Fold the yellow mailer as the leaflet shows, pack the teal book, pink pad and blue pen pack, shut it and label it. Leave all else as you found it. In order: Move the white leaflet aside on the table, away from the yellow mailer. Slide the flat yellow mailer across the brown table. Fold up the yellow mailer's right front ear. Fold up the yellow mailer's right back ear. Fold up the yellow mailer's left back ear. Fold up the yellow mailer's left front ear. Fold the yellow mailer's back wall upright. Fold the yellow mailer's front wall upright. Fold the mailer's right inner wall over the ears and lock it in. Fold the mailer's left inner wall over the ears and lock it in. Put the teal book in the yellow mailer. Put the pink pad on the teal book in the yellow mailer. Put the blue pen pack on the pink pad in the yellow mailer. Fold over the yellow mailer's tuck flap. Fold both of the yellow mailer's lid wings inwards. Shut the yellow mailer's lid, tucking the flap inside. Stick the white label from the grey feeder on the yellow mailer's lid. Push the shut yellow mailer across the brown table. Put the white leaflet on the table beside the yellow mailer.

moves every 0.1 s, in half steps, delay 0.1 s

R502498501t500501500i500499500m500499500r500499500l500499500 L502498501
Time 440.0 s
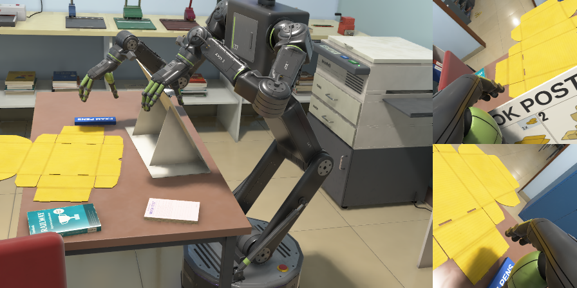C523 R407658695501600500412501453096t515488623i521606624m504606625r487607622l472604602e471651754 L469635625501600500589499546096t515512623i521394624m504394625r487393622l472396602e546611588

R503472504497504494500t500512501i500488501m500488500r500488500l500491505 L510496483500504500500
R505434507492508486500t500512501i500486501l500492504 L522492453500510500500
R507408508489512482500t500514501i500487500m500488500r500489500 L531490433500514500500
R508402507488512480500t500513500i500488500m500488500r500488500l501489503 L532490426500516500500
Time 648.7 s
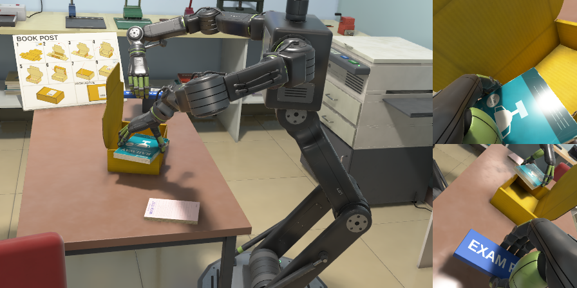C523 R443661725511599500515498401041t515520624i521575625m503576625r488576621l473572609e501593754 L455669618501599511597501474096t515516621i521389622m504390623r487390620l472396603e501596537

L502500498t499481504i500513504r501505501
hold
hold
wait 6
L502486500t497482503m500507501l500501501
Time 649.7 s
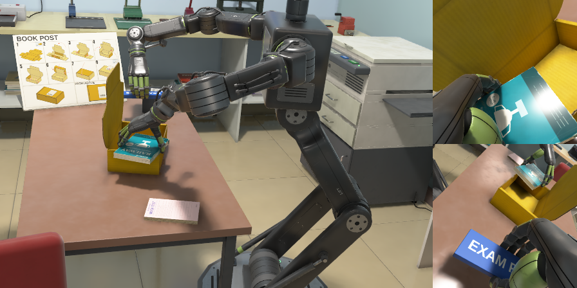C523 R443661725511599500515498401041t515520624i521575625m504576625r487576621l473572609e501593754 L455669618502599511597501474096t516515621i521388621m504389623r487389620l472396603e501596537

L500474502
L500470512500496502500
L499474524500492502500
L499484540500490502500e469498537
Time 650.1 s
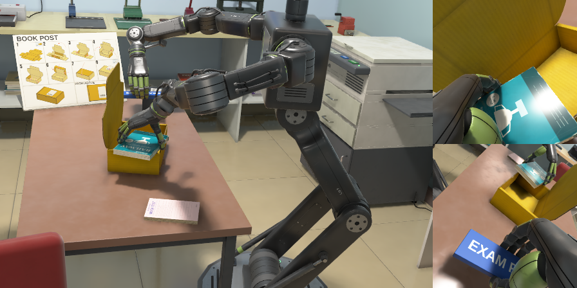C523 R443661725511599500515499401041t515520624i521575625m504576625r487576621l473572609e502593754 L455665620501599511597501476096t516514621i521388621m504389623r487389619l472397603e500594539

L497492550500486502500t497484503i500515505m501509502e463506549
L494496554500486504500e462514555
L496498554500486504500e464514557
L496498552500486502500
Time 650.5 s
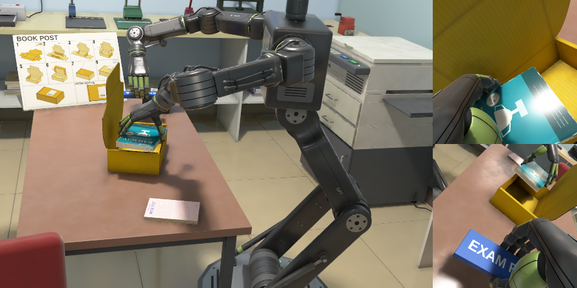C523 R443661725511599500515498401041t515520624i521575625m504576625r487576621l473572609e502593754 L454664629499599511599503484096t515515621i521388621m504389623r487389619l472397603e494595547

L496498552502486502500
L496498552502486502500
L497498548500486504500
L499496530500490502500
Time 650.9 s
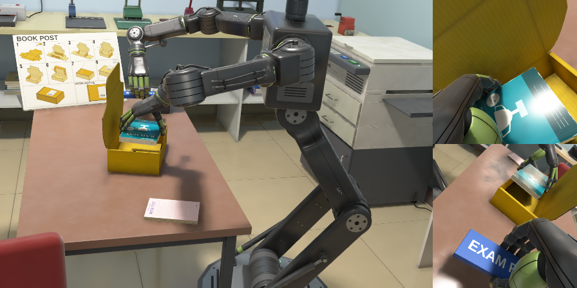C523 R443661725511599500515498401041t515520624i521575625m504576625r487576621l473572609e502593754 L453664641496599511600504495096t515515621i522388621m504389623r488389620l472397603e488599559

L502496510
hold
hold
hold
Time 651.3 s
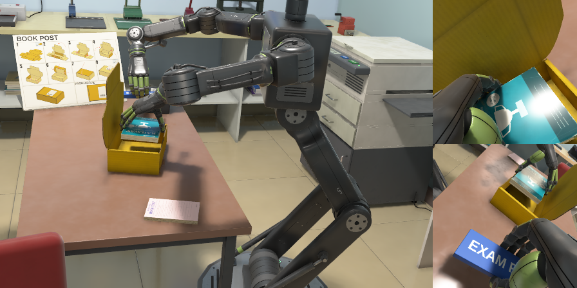C523 R443661725511599500515498401041t515520624i521575625m504576625r487576621l473572609e502593754 L452664645495599511600505499096t515515621i522388621m504389623r488389620l472397603e486600564

L492518498500500510500e500510506
L486538498500500516500e502526510
L490554498500500506500e504532510
L494558498500500492500t497484503m500508501r500506502e504530512
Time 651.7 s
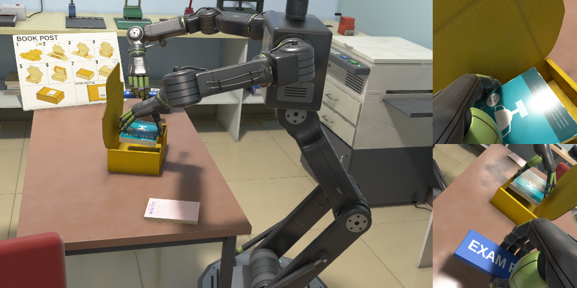C523 R443661725511599500515498401041t515520624i521575625m504576625r487576621l473572609e502593754 L450669645489599510599511499096t515515621i522388621m504389623r488389620l472397603e486603565

L496558498500500486500e504526510
L498556498500500486500e502522514
L500546498
L502534498500500496500t497488503i500510504m500506501r500505502
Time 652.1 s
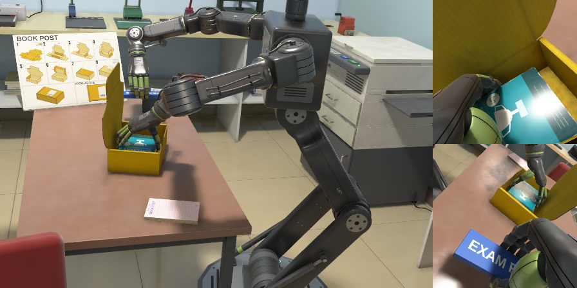C523 R443661725511599500515498401041t515520624i521575625m504576625r487576621l473572609e502593754 L449682645497599510600503499096t515515621i521388621m504390623r487389620l472397603e487608567

L504518498t499496501i500503501m500502500r500502501
Lt500501499i500499499m500499499r500499499l500499499
Rt499511498m500499500r501499500 Lt500503498i500497498m500497498r500497498l500496498
Lt500504498i500496498m500496498r500496497l500496497
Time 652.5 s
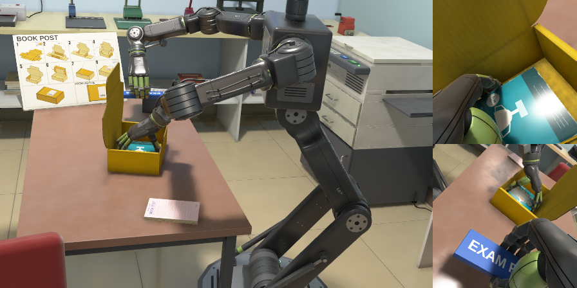C523 R443661725510599500515498401041t515520624i521575625m504576625r487576621l473572609e502593754 L449687645499599510600501499096t515517621i521387621m504389623r487388620l472397603e487611568

Li500497498l500497498
Lt500501499
Lm500497499
hold
Lm500497498
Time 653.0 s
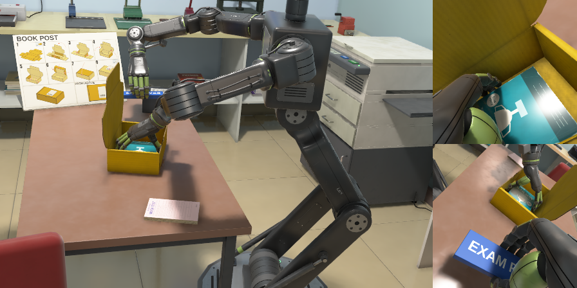C523 R443661725511599500515498401041t514520624i521575625m504577625r488577621l473572609e502593754 L449687645499599510600501499096t515520618i522384618m504386621r487384617l472393600e487611568

Rt501510498m500498500
hold
hold
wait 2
L498492498500500490500t500501500
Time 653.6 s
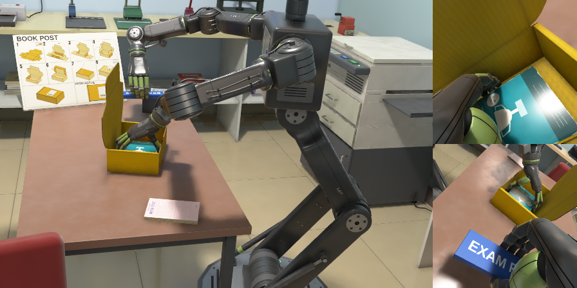C523 R443661725511599500515498401041t514520624i521575625m504577625r488577621l473572609e502593754 L449687645499599510600501499096t515520618i522383618m504386620r487384617l472393600e487611568

Rt502511498 L496486498501500480500m500497500
L496482498501500476500
L498484500501500476500
L500490500500500484500
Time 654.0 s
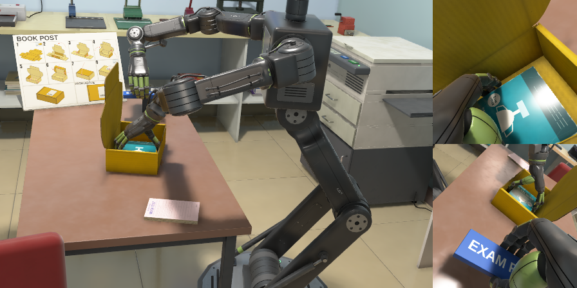C523 R443661725511599500515498401041t515520624i521575625m504576625r488577621l473572609e502593754 L449684645513599510599487499096t515519619i522383618m504384621r487384617l472393600e486608568

L500494500t500502499
hold
Lt500503498
Lt500499502i500507504m500501500r500505503l500499499
L498490498t500495502i499505502m500504501r500507504l500501501
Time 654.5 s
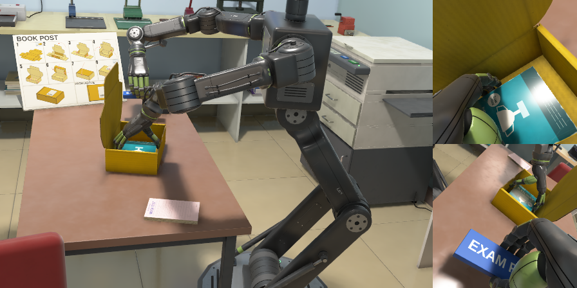C523 R443661725511599500515498401041t515520624i521575625m504576625r488577621l473572609e502593754 L449684645517598510598483500096t515519619i522383618m504384621r487384617l472393600e486607569

L496482498500500502500t500487503i499508502m500506501r501503501e496486502
L496470498500500508500t501478505i499511504m500509503r501504501l500503502e496480498
L502460498500500514500t500486503i500507503m500506502l500503502
L510452498495500522500t500491502i500505502r500501500
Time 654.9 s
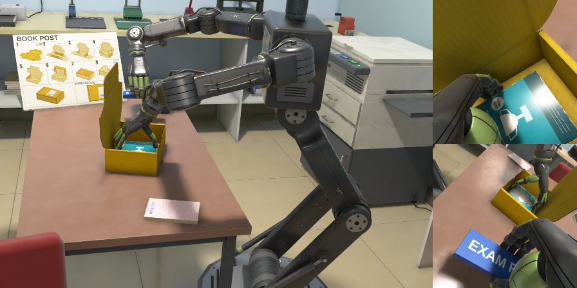C523 R443661725511599500515498401041t515520624i521575625m504576625r488577621l473572609e502593754 L448681645515598510599485500096t515506623i521393622m504391622r488389619l472394601e485605568

L518448499491500530500t500496502i500504502m500504502
L522434501489500534500t500515498i501497501m500499502r500502502
L526426495489502530500t500515498i500499501m500499501e492462506
L527442465491510520500t500512497i500496499m500498500r500502502l500499500
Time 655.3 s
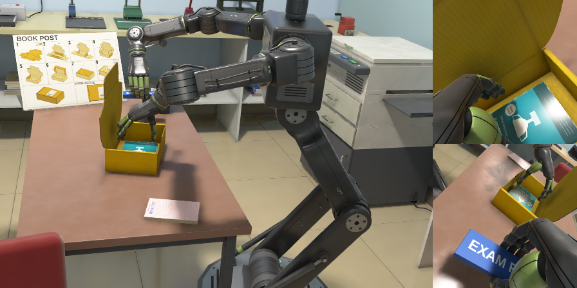C523 R443661725511599500515498401041t515520624i521575625m504576625r488577621l473572609e502593754 L450669645495600505600505500089t515501626i521398625m504396625r488391620l472396602e485601568

L526468431494520510500m500498499r499500500l500499499
L523490403496528502500t500506497i500494497m500494497r500495497l500496497
L523502391498532496500t500502499i500496498m500497499r500498499l499497498e564472380
L525508393500532496500t500506497i500490495m500494497r500494497l499494496e578472380
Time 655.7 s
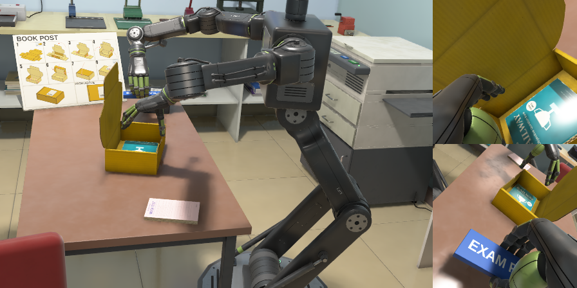C523 R443661725511599500515498401041t515520624i521575625m504576625r488577621l473572609e502593754 L454661632485599502598515487096t515514622i521396625m504392624r487391621l473397603e490594554

L527508401500534496500t500505497l499494496e585478396
L527510409498534496500t500505497i501489494m500496497r500495497l500494496e587478409
Re496504496 L527510417498534494500i501491495m500497498r500497498l499494496e582476428
Re494502496 L526510425498536494500t500502499l500496497e576478442
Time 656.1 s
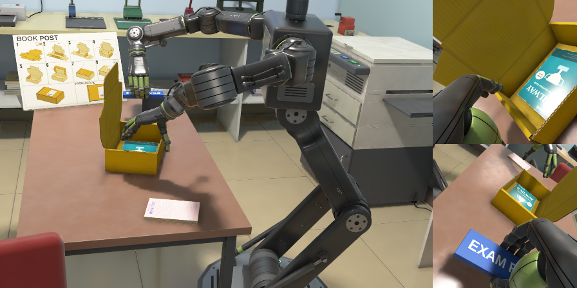C523 R443661725511599500515498401041t515520624i521575625m504576625r488577621l473572609e502593754 L460663611489599504592511463096t515520619i521389622m504386621r487385618l472392599e507588530

Re494500496 L526508433500538496500i500494496l500497498e569484454
Re496500498 L528510443500538494500e559488466
L528508449500536496500e545482477
Re500504498 L523508457498532496500e530482487
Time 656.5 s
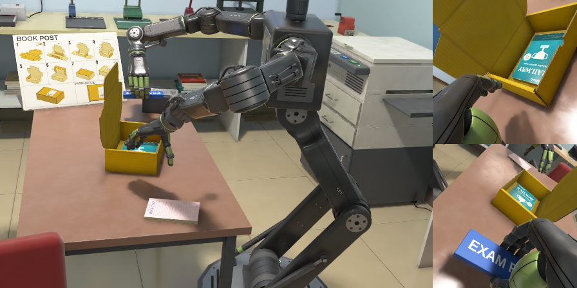C523 R443661725511599500515498401041t515520624i521575625m504576625r488577621l473572609e501593754 L466666596495600506579508439096t515521618i521386620m504384620r487384616l472388597e523585520

L519504465498528498500e512470496
L519510469498526496500e508482498
L517506466498526498500e520498491
L521508465498528496500e530522485
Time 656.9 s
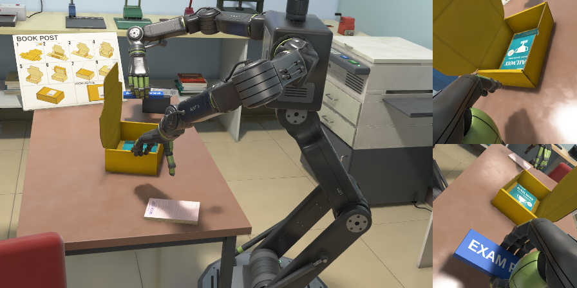C523 R443661725511599500515499401041t515520624i521575625m504576625r488577621l473572609e501593754 L470668587499600506563505422096t515521618i521385620m504384620r487384616l472388597e529581517

L523506465500530496500e532530485
L527508459500532496500e530532487
Re500502498 L527508453498536496500e526526491
L528508449498540496500e518514495
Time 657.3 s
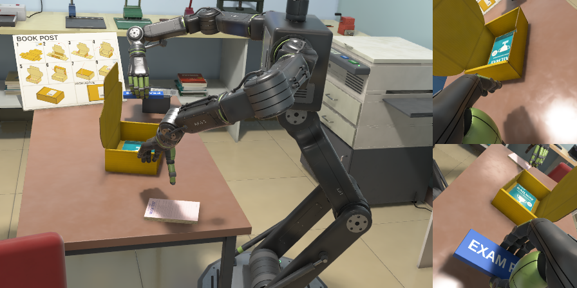C523 R443661725511599500515499401041t515520624i521575625m504576625r488577621l473572609e502594754 L475670578503600505544503410096t515521618i521385620m504384620r487384616l472388597e537587514

L527510451500540496500
L527510451500538496500
L529510451498538496500
L529510451498538496500
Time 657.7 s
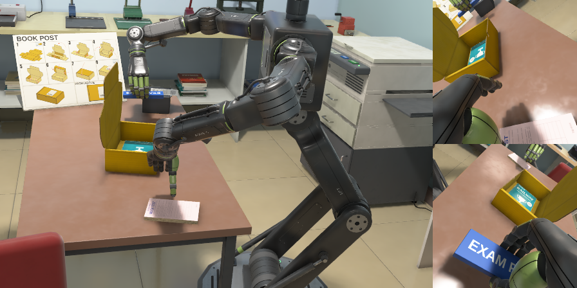C523 R443661725511599500515499401041t515520624i521575625m504576625r488577621l473572609e501593754 L480672568507600504520503402096t515521618i521385620m504384620r487384616l472388597e538589514

L525510455498536496500
L515504472498522498500
hold
hold
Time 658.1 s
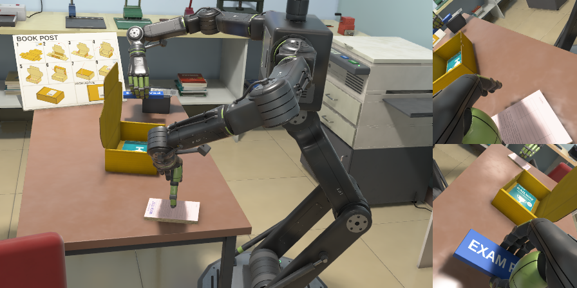C523 R443661724511599500515499401041t515520624i521575625m504576625r488577621l473572609e501593754 L485674559510599501496502400096t515521618i521385620m504384620r487384616l472388597e537589514

hold
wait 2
L502498502
L502498504
hold
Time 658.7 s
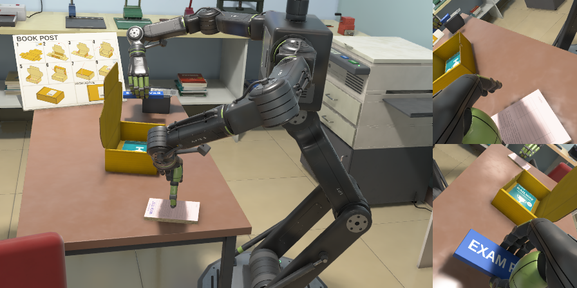C523 R443661725511599500515499401041t515520624i521575625m504576625r488577621l473572609e501593754 L485674560510599501497501400096t515521618i521385620m504384620r487384616l472388597e537589514

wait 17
Rt501510499m500497499r499498500
hold
hold
hold
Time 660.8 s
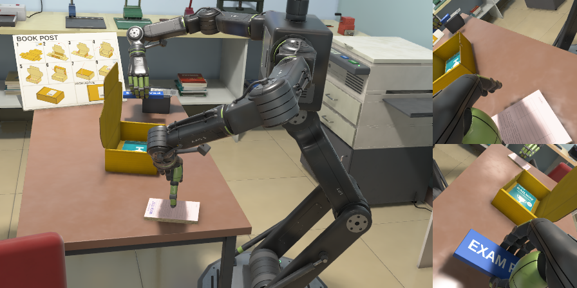C523 R443661725511599500515499401041t515519625i521575625m504576625r487576622l473572609e501593754 L485674560510599501497501400096t515521618i521385620m504384620r487384616l472388597e537589514

hold
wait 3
Rt500511498m500498499r501498499
hold
hold
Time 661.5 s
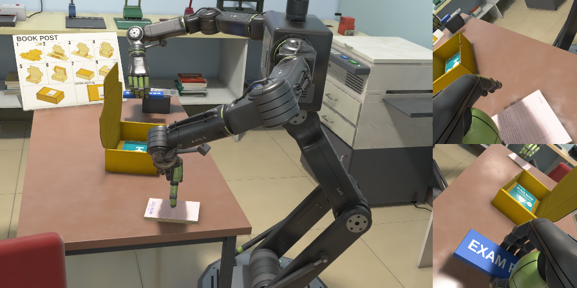C523 R443661725511599500515499401041t515519625i521575625m504576625r488575621l473572609e501593754 L485674560510599501497501400096t515521618i521385620m504384620r487384616l472388597e537589514

hold
Rt499511498r500499500
hold
hold
L502522498
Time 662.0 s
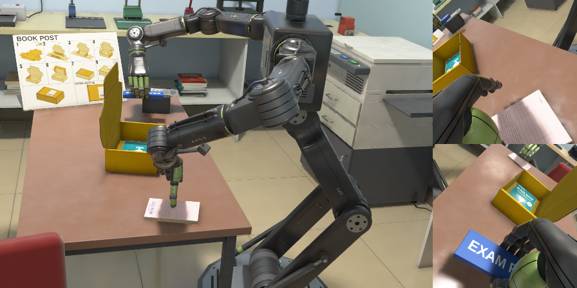C523 R443661725511599500515499401041t515519624i521575625m504576625r488576621l473572609e501593754 L485674560510599501497501400096t515521618i521385620m504384620r487384616l472388597e537589514

L500544498
L500548498
L500540500500500500500e474506509
L502532500e476506509
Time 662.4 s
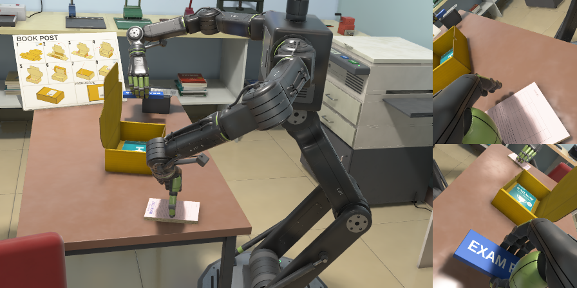C523 R443661724511599500515499401041t515519624i521575625m504576625r488576621l473572609e501594754 L485684559511599501497501400096t515521618i521385620m504384620r487384616l472388597e532592516

L502526500e488512506
L504516502e494516504
hold
hold
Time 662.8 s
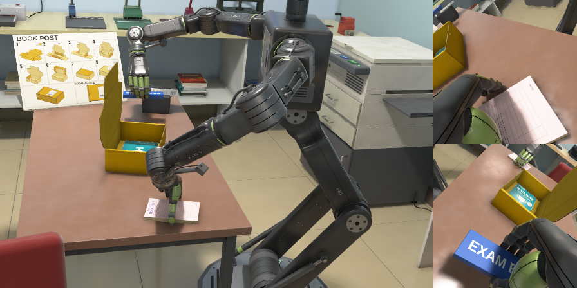C523 R443661725510599500515499401041t515519624i521575625m504576625r488576621l473572609e501593754 L485688560511599501497501400096t515521618i521385620m504384620r487384616l472388597e531594516

Lt500494503i500507503m500506503r500506503l499507505
Li500508503
Lt500494503m500505503r500505503
Lt500496502m500504502r500504503
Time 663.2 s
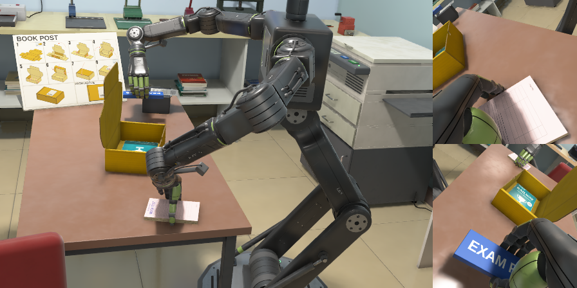C523 R443661725511599500515499401041t515519624i521575625m504576625r488576621l473572609e501593754 L485688560510599501497501400096t515517620i521395624m504389623r488389619l472396602e531594516

Lt500497502m500504502r500503502
Lt500499500i500502501m500501500r500508501l500502501
Lt500495501i500504502m500502500
Lt500491502i500506502m500505501r500507500l500503502
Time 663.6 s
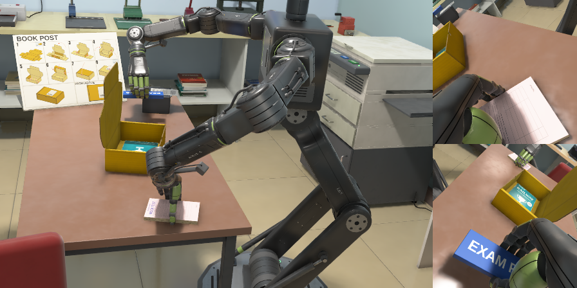C523 R443661725511599500515499401041t515519624i521575625m504576625r488576621l473572609e501593754 L485687560510599501496502400096t515513622i521398625m504390623r488396621l472399604e531594516

Lt500491502i500506501
Lt500491502i500507501
Lt500490502m500505501r500503501
Lt500489502i500507501
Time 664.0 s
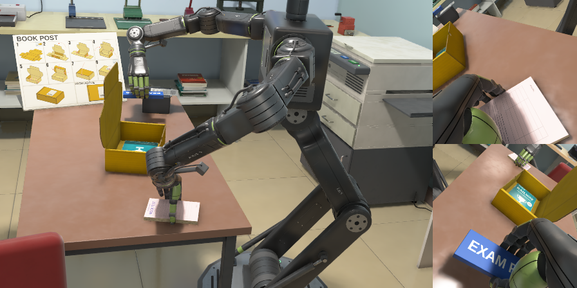C523 R443661725511599500515499401041t515519624i521575625m504576625r488576621l473572609e501593754 L485687560510599501496502400096t515511623i521400626m504392624r488399621l472401605e531594516

Lt500483505i500513501m500510502l500504502
hold
Rt501511498m500499500 L502500498
Lm500503500
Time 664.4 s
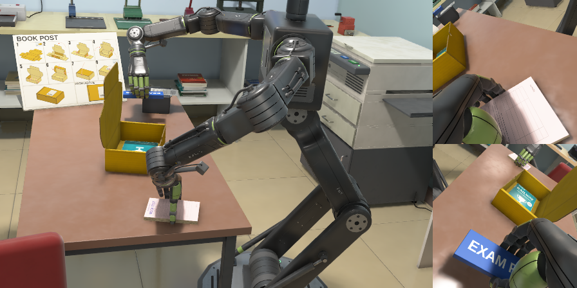C523 R443661725510599500515499401041t515519624i521575625m504576625r488576621l473572609e501593754 L485687560510599501497502400096t515511623i521401625m504397625r488400622l472404607e531594516

hold
hold
L502490498
L502474498
L502454500m500504501
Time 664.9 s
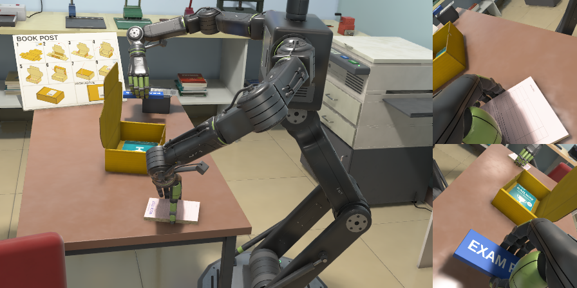C523 R443661725511599500515499401041t515519624i521575625m504576625r488576621l473572609e501593754 L485686559510599501496501400096t515511623i521401625m504398625r488400622l472405607e532593516

L502444502
L502460502
hold
hold
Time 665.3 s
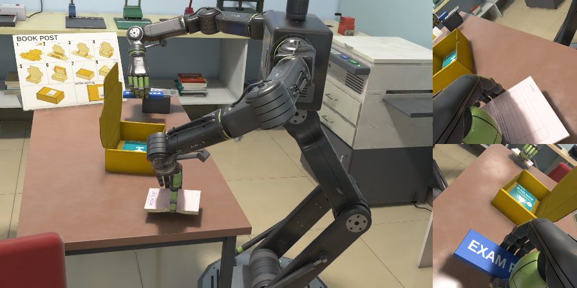C523 R443661724511599500515499401041t515519624i521575625m504576625r488576621l473572609e501593754 L485678559510599501497501400095t515511623i521401625m504399625r488400622l472405607e536591515

hold
L491484530500484500500
L480468561500468500500
L476460575500462500500
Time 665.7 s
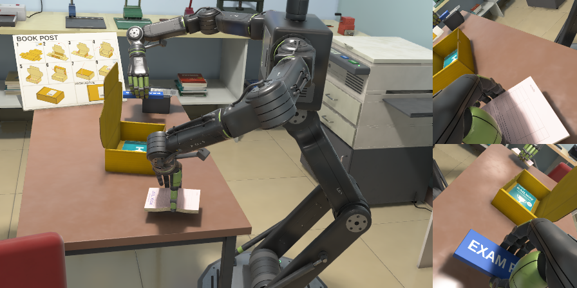C523 R443661724511599500515499401041t515519624i521575625m504576625r488576621l473572609e501593754 L484677561511599501501501400095t515511623i521401625m504399625r488400622l472405607e536590514

L476462573500462500500e488486502
L476464573500460500500e484482504
L478466573500460500500e478484505
L478468571500462500500t500485503i500513501m500502500
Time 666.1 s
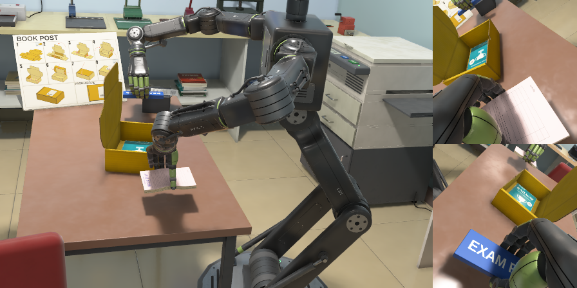C523 R443661725511599500515499401041t515519624i521575625m504576625r488576621l473572609e501593754 L478669577510599504529500404095t515511623i521401625m504399625r488400622l472405607e534588515

L478468571502462500500
L478472569502462500500e461490517
L480476569500462500500e455492521
L478480571500462500500e449500524
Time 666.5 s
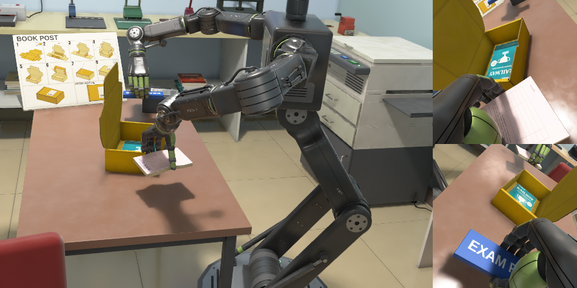C523 R443661725511599500515499401041t515519624i521575625m504576625r488576621l473572609e501593754 L473663593509599506554500416095t515511623i521402625m504400625r488400622l472405607e527584518

L478484571502460500500t500486503i499511502m500501500r500501500e445512530
L478490571502460500500t500488503i499510502
L476492571500460500500t500489503
L476496571500460500500t500487503
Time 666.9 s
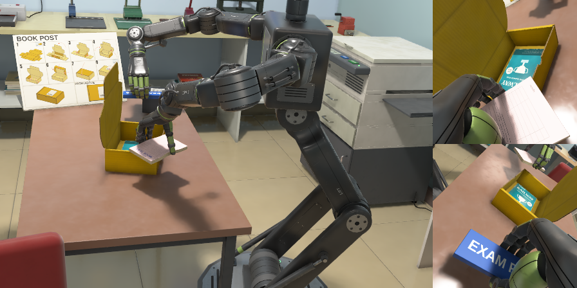C523 R443661725511599500515499401041t515519624i521575625m504576625r488576621l473572609e502593754 L467660610507599508578500437096t515511623i521401625m504400625r488400622l472405607e513587526

L474498571500460500500t500484503i500512501
L476502571502460500500r500502500
L476504571502460500500e434526576
L478506571500460500500t500486504e435526586
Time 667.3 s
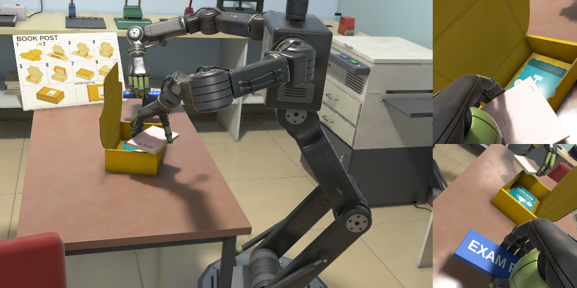C523 R443661725511599500515499401041t515519624i521575625m504576625r488576621l473572609e502593754 L462661626505599510593500462095t515511623i521401625m504399625r488400622l472405607e498594540

L478506571500460502500t500488503i500511502e441526592
L478508571500460500500t500489503i500510502e449528595
L478506567500464500500t501487503e457522597
L487504542500476500500t501485503i500512501
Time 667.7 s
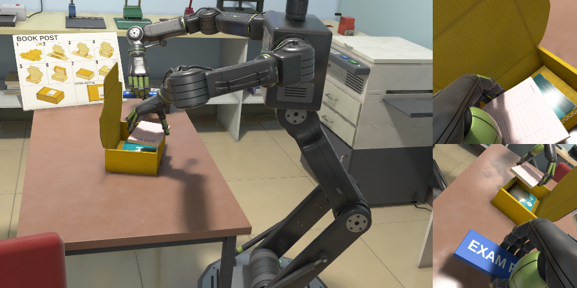C523 R443661725511599500515499401041t515519624i521575625m504576625r488576621l473572609e502593754 L457663640502599511599500487096t515512623i521402625m504400625r488400621l472405607e489598555

L498500514
L502496498t500485503r500502500
Lt500486503
Lt500488503i499511502
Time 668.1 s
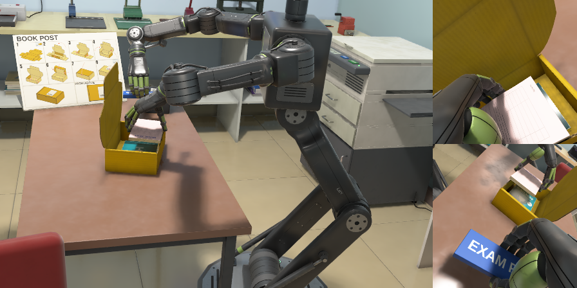C523 R443661725511599500515498401041t515519624i521575625m504576625r488576621l473572609e502593754 L455663645501599510600500498095t515511623i521402625m504400625r488401621l472405607e486600563

Lt500490503i499509502m501500500
L492504498500500506500t499491502i500508501
L474516497499500518500t500488503i500509501
L466532495501500520500t500484504i500511502m500502501r500502501
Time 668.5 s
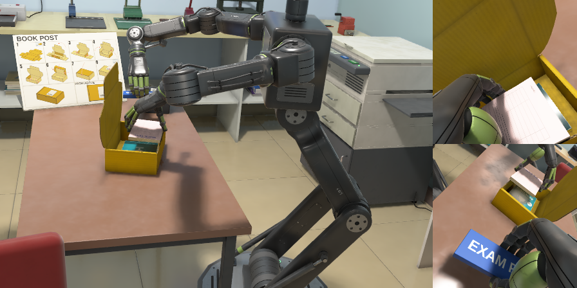C523 R443661725511599500515498401041t515519624i521575625m504576625r488576621l473572609e502593754 L453664645497599510600503498096t515512623i521402625m505400625r488401621l472405607e486601564

L472542495i500511502
L482550495500498498500i500512502
L490552500500498488500r500502500e500518516
L496548500500500486500
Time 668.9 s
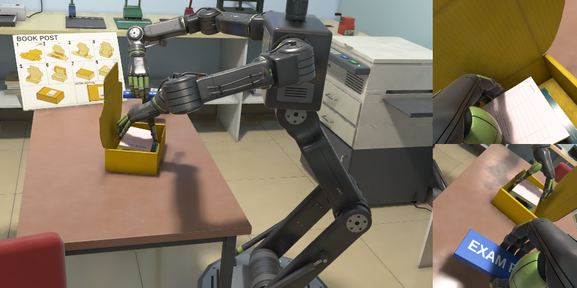C523 R443661725511599500515498401041t515519624i521575625m504576625r488576621l473572609e502593754 L448673645492599511600509498095t515511623i521401625m505400626r488401622l472405607e487606565

L500538498500500490500r500501500
L502526496t500492502i500507501
L504512498t500499500i500501500m500501500r500501500
Lt500501500i500498500m500498500r500498500l500498499
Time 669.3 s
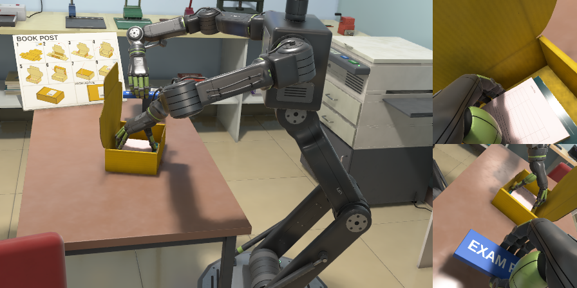C523 R443661725511599500515498401041t515519624i521575625m504576625r488576621l473572609e502593754 L447682645499599511600501498096t515512623i521401625m505400626r488400621l472405607e487610567

Lt500503499i500497500m500495500r500497500l500496498
Lt500506497i500491498m500490497r500491498l500491495
Li500490496r500490498l499489493
Lt500501499i500493497r500493498l499490494
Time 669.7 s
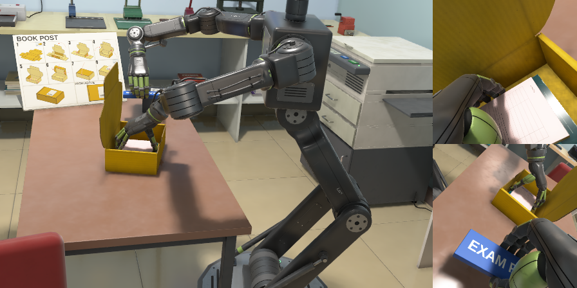C523 R443661725511599500515498401041t515519624i521575625m504576625r488576621l473572609e502593754 L447682645499599511600501498096t515517621i521394624m505392624r488394620l473401605e487610567

hold
Li500499500l499494496
Li500501500l499494496
Li500501500l499496498
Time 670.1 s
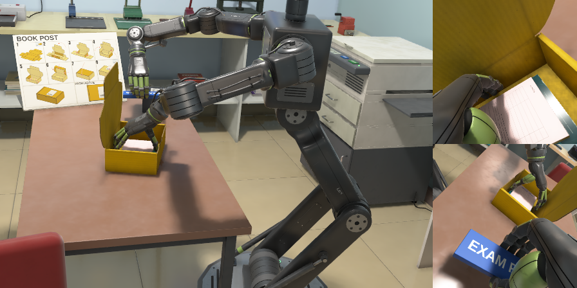C523 R443661725511599500515498401041t515519624i521575625m504576625r488576621l473572609e502593754 L447682645499599511600501498096t515517621i521389622m505390623r488389619l473395602e487610567

Ll499497498
Ll500500499
Ll500501500
Lm499500500
